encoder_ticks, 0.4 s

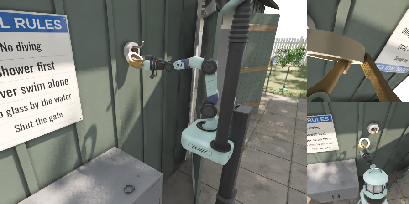R joints -15 -2 104 -5 -15 -1, 493 119 1551, 96 28 4, -27 96 -11, 15. Torso joints 976. Camera -244 852 1700, 58 -73 -36, -78 -62 0
1880,2026,3234,1990,1881,2032,15,976

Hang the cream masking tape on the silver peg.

1967,1981,3245,2020,1720,2006,0,976
